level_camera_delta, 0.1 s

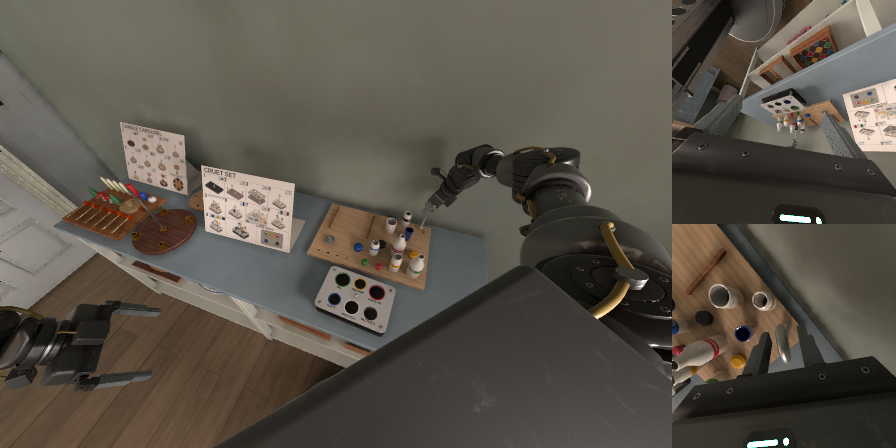R 381 666 651, -20 96 22, 73 0 68, 36. L -375 495 114, 54 82 19, -33 0 94, 110. Base. Camera 815, 0 76 65, 100 0 0

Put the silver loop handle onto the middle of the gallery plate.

R500500500500500500464 L500500500500500500500 B500500500
